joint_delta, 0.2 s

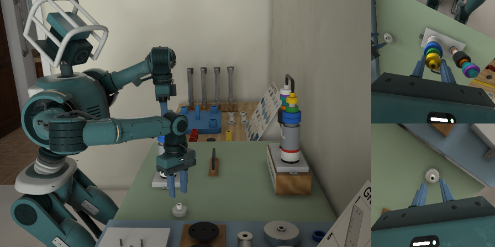R joints 106 60 -110 107 -83 82 91, 438 -288 76, -1 0 -100, -72 -70 0, 33. L joints 111 5 -84 88 -69 98 -86, 376 -60 236, 0 0 -100, -13 99 0, 35. Torso joints 287. Base. Camera 577 -1297 596, -10 95 -29, 99 9 -5

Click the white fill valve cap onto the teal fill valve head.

L477497524503478520210494 B500500500
